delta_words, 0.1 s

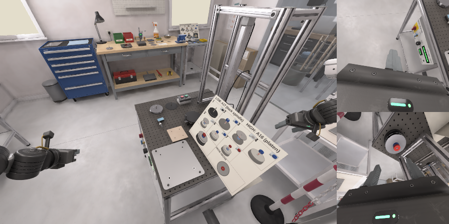R 580 481 441, -1 90 43, -97 -11 21, 70. L -427 536 344, 2 74 67, 100 0 -3, 0. Base. Camera 1478, 0 65 76, 100 0 0

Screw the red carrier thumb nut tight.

done
